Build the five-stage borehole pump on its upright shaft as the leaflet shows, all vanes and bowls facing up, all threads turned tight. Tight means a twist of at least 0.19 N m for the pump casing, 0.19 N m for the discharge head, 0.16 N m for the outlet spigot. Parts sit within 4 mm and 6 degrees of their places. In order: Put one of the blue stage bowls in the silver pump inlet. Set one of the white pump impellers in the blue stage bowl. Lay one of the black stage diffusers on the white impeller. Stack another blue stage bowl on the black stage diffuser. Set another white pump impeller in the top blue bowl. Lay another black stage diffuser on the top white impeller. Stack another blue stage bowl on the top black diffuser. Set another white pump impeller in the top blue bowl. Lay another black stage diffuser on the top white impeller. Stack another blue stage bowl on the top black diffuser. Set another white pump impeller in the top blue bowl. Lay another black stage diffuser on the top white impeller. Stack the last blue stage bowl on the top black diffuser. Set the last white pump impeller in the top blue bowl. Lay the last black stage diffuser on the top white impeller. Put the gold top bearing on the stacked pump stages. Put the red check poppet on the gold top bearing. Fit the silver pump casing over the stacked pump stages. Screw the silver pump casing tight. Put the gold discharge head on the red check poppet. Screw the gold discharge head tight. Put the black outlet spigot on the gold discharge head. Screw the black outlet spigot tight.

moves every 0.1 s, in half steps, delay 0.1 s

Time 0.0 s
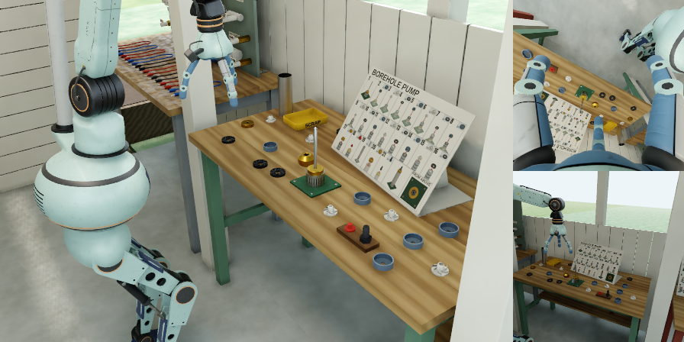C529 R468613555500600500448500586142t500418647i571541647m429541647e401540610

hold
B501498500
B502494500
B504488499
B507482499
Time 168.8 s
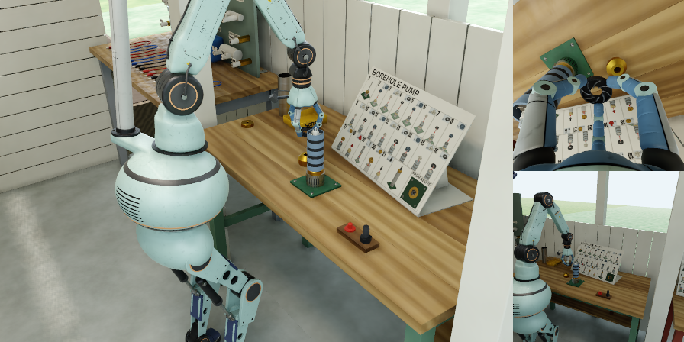C529 R527678642500600500541500591044t500472646i520511646m466520646e477548630

R508414471
R518440442
R522472421i491497496m511492497
R522494421
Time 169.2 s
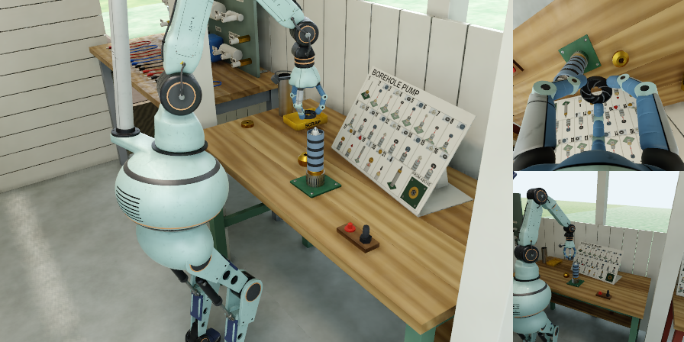C529 R529663633500600500541500591044t500472646i520511646m466520646e465542624

R518506435500500500500
R512508456
R507504475
hold
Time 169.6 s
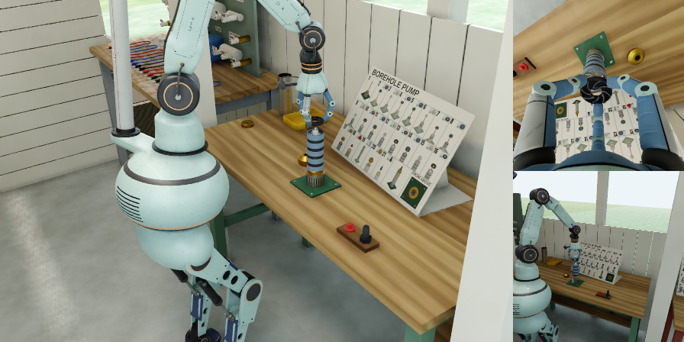C529 R532663621500600501541499591044t500472646i520511645m466519646e467542621

R500500497
hold
hold
R500506500
R500512500
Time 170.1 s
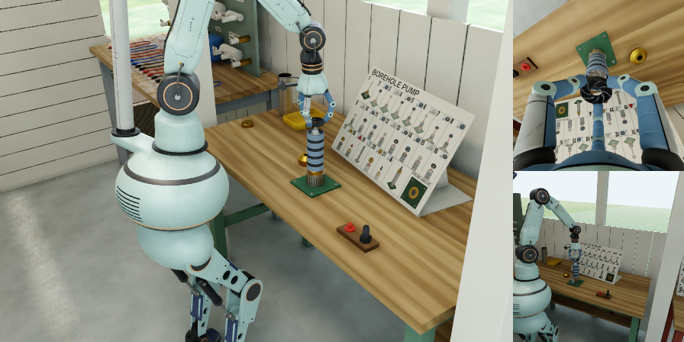C529 R533663620500600500541500591044t500472646i520511645m466519646e468542621

R500516500
R500516500
R500514500
R500512500
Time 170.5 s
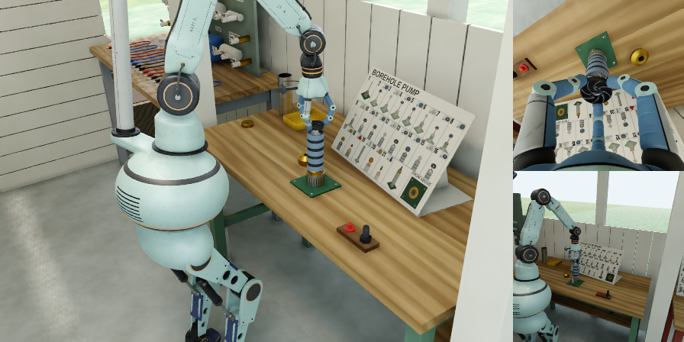C529 R533666620500600500541500591044t500472646i520511645m466519646e470543621

R500516500
R500518500
R500514500
R500508500
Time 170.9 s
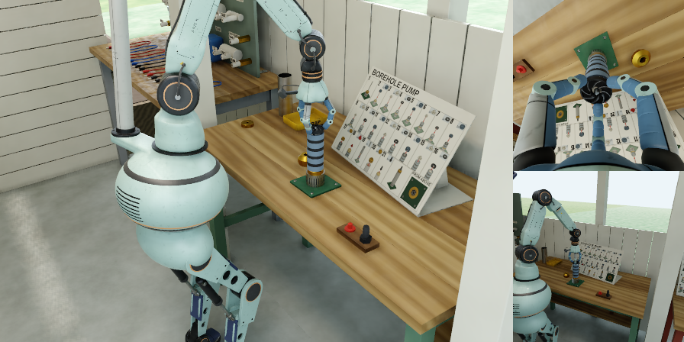C529 R532669620500600500541500591044t500472646i520511645m466519646e472544621

Ri492497497m512494497
hold
hold
Rt500504499i496498499m506496499
